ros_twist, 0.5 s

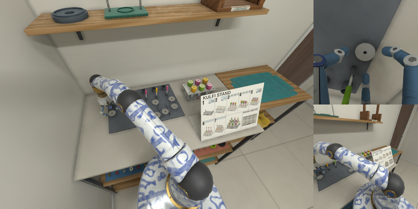R 611 323 64, -1 0 -100, 14 99 0, 74, tips 0 -45 147, 39 22 147, -39 23 147. Base. Head -14 50. Camera 15 133 764, 62 -15 -77, -23 -97 0

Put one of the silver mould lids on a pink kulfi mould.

twist: {linear: {x: 0.002, y: 0.000, z: -0.069}, angular: {x: -0.01, y: -0.02, z: 0.00}}
gripper: {position: 0.055}
thumb: {thumb_x: 0.000, thumb_y: 0.016, thumb_z: 0.000}
index: {index_x: -0.012, index_y: -0.008, index_z: 0.000}
middle: {middle_x: 0.014, middle_y: -0.007, middle_z: 0.000}
cmd_vel: {linear: {x: 0.000, y: 0.000}, angular: {z: 0.000}}
head: {pan: 0.00, tilt: 0.00}
